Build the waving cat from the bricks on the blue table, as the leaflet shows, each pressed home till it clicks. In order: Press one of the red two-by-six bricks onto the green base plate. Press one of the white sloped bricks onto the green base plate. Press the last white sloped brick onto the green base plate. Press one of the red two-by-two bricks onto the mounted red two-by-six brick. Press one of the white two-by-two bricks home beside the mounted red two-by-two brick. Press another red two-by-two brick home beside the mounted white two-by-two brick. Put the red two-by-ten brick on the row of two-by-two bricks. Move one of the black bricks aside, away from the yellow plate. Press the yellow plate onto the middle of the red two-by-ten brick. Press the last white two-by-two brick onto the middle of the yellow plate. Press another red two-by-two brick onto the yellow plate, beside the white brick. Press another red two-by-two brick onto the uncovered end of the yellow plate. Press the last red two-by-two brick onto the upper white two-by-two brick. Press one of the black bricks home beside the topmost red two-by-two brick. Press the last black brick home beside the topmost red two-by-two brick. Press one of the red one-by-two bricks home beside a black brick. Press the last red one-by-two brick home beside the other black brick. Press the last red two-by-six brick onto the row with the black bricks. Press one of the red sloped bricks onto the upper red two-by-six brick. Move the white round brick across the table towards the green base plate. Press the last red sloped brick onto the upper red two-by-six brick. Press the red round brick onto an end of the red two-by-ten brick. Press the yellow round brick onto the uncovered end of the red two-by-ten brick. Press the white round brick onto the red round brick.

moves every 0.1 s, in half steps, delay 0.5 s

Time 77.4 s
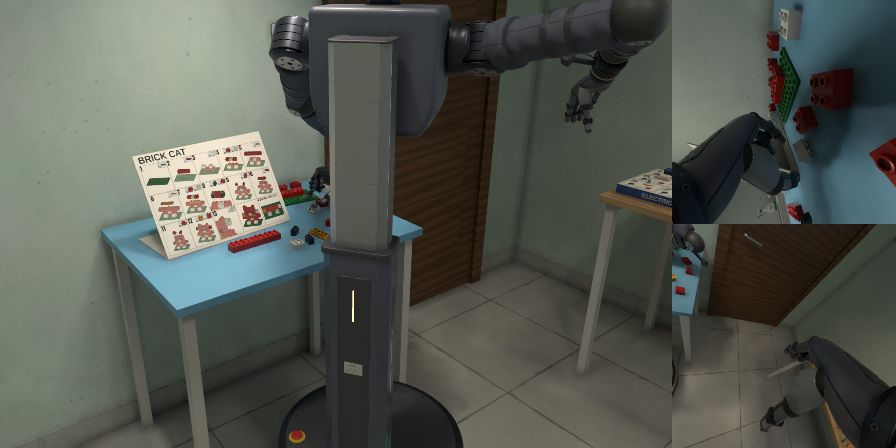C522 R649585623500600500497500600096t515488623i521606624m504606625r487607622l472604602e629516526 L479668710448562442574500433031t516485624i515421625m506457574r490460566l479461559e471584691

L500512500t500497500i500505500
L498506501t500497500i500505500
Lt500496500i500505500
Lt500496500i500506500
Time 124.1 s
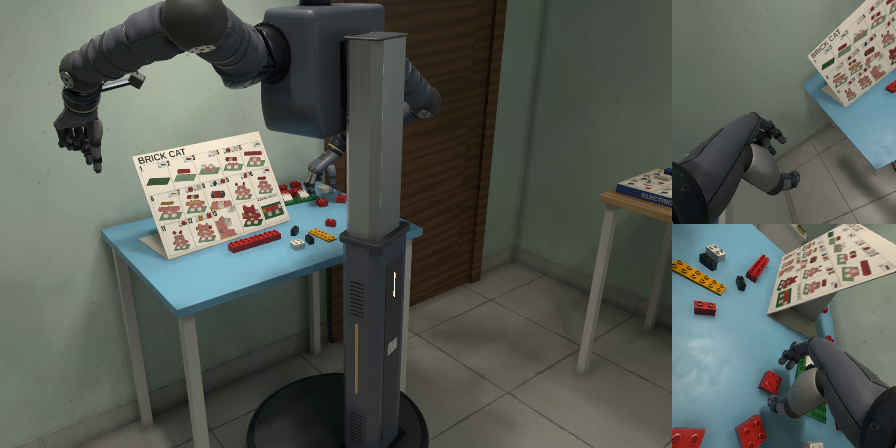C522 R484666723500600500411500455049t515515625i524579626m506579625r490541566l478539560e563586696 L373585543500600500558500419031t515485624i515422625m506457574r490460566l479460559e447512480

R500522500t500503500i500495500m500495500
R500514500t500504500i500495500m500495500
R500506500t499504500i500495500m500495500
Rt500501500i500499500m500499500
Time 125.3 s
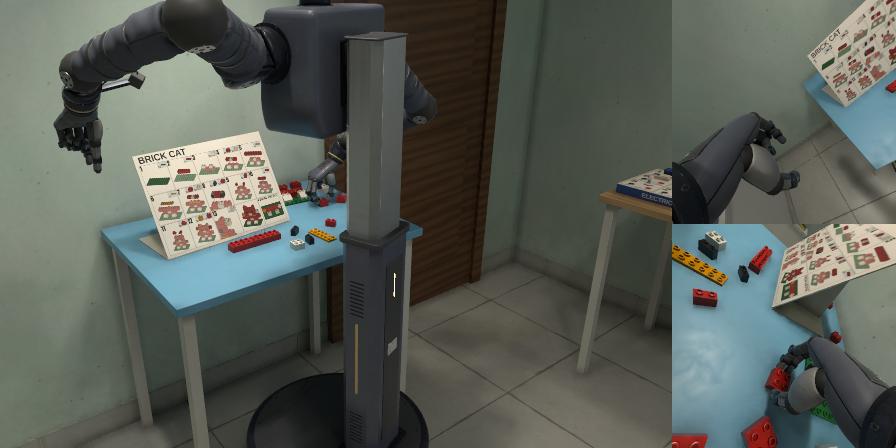C522 R484673722500600500410500456028t515524624i524567625m506567625r490540564l479539558e560590694 L373585543500600500558500419031t515485624i515422625m506457574r490460566l479460559e447512480

R483488520500538500500
R483490520500538500500r500501497l500500498
R481492520501538502500
R479492521501538502500
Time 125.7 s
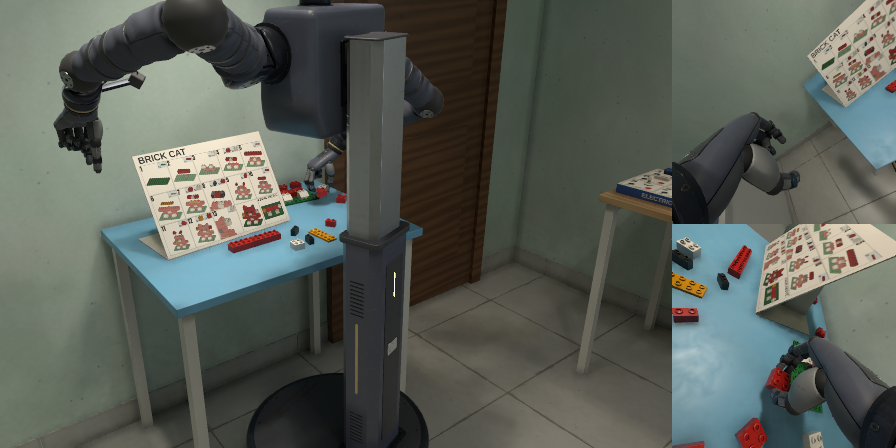C522 R482664724500600500404500471027t516525624i523567625m506567625r490540561l479540555e564586694 L373585543500600500558500419031t515485624i515422625m506457574r490460566l479460559e447512480

R479492521500536500500r499501499l500501499
R481494522500536500500
R481496522500538500500
R479494523500538500500r500501499l500501499
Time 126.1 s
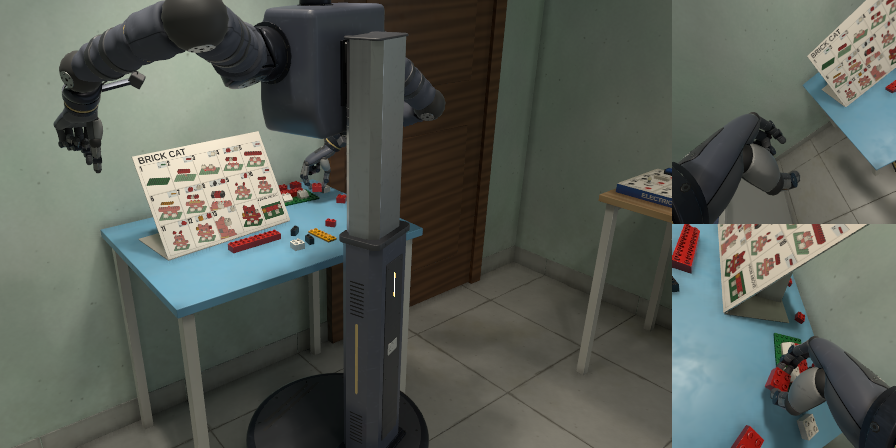C522 R478661728500600500400500499027t516525624i523567625m506567625r490540558l479540553e565587691 L373585543500600500558500419031t515485624i515422625m506457574r490460566l479460559e447512480

R479494521500538500500
R479496521500538500500
R481496520502538499500
R481496520502536499500
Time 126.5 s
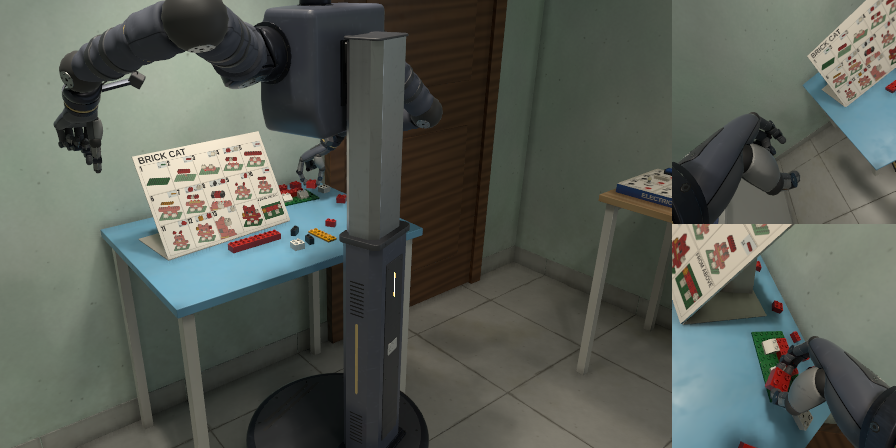C522 R474660733500600500404500527027t516525624i523567625m506567625r490541557l478541552e563592687 L373585543500600500558500419031t515485624i515422625m506457574r490460566l479460559e447512480

R481498520500536500500
R481500522500538500500
R481502522500538500500
R481504520500534500500
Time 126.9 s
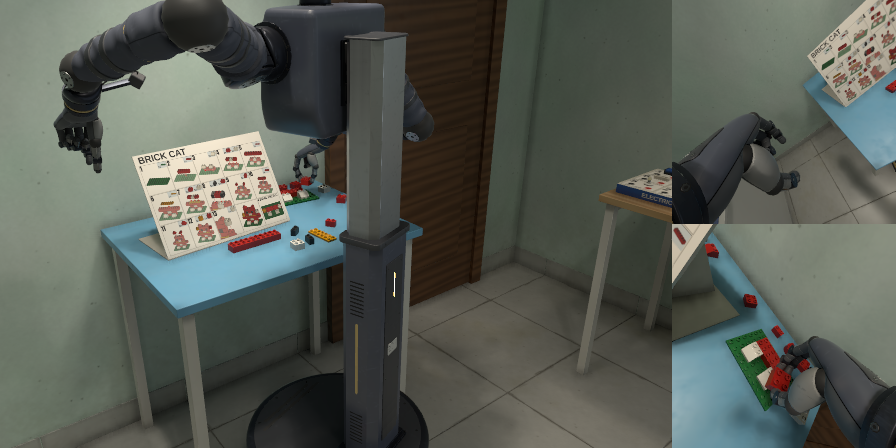C522 R469659738500600499415500553027t516525624i523567625m506567625r490542556l478542551e556600681 L373585543500600500558500419031t515485624i515422625m506457574r490460566l479460559e447512480

R485512515502526499500
R491518511501518498500
R495514505
R498506501500502500500
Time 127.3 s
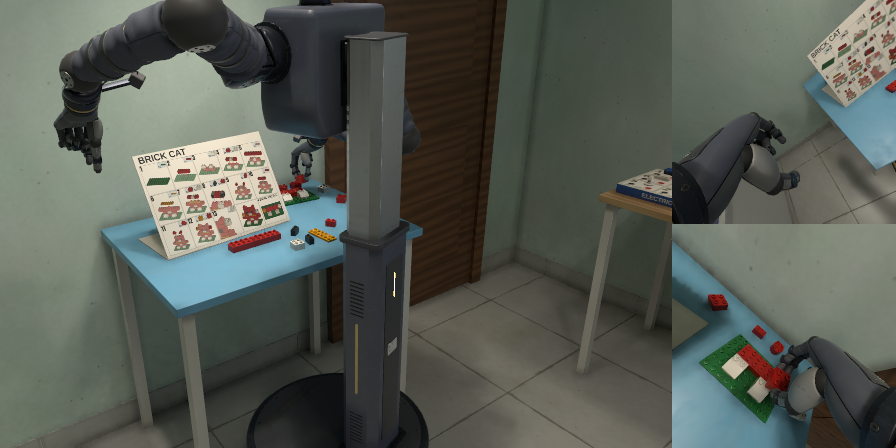C522 R465659742500600500434500575027t516525624i523567625m506567625r490542556l478542551e546608675 L373585543500600500558500419031t515485624i515422625m506457574r490460566l479460559e447512480

hold
hold
R500504500t501515497i499492498m499493498r500501500
R501510502t502526492i499486496m499488495r500500501l501499501
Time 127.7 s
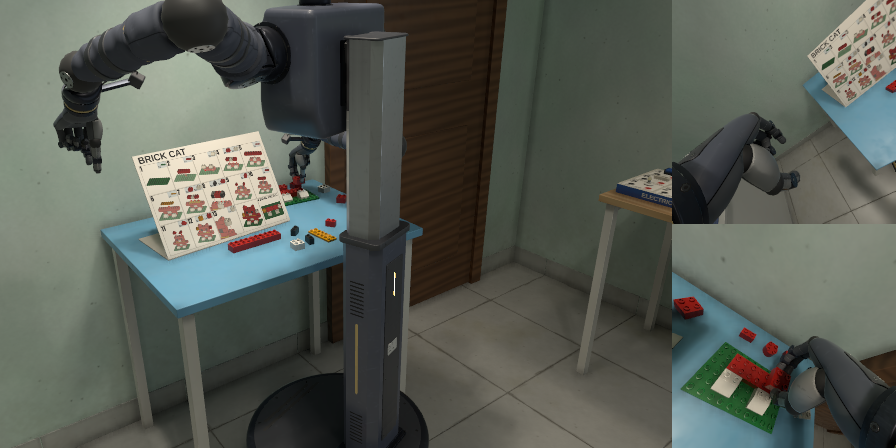C522 R462661745500600500448500585027t516525624i523567625m506567625r490542556l478542551e536613671 L373585543500600500558500419031t515485624i515422625m506457574r490460566l479460559e447512480

R501514502t504536486i498481494m499483493
R500514500i498481493
R500512500t504537485i497481493m499482492r500501499l500500499
R500510500
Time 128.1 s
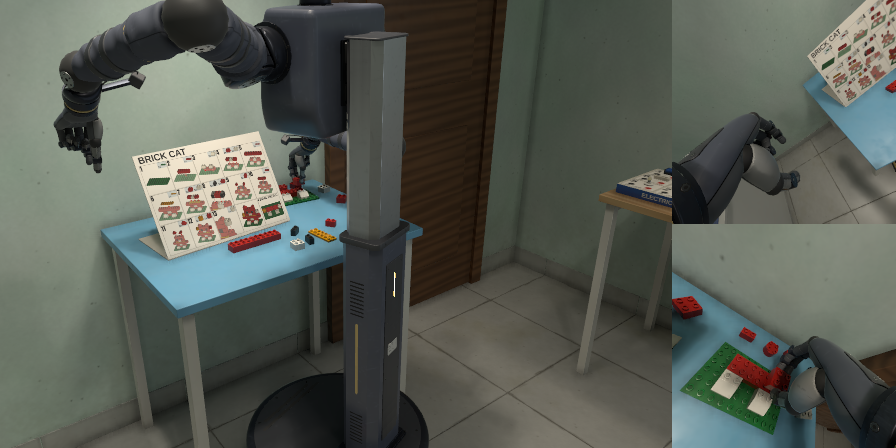C522 R462662745500600500448500585027t516525624i523567625m506567625r490542556l478542551e535614671 L373585543500600500558500419031t515485624i515422625m506457574r490460566l479460559e447512480

R500508500
R500508500
hold
hold
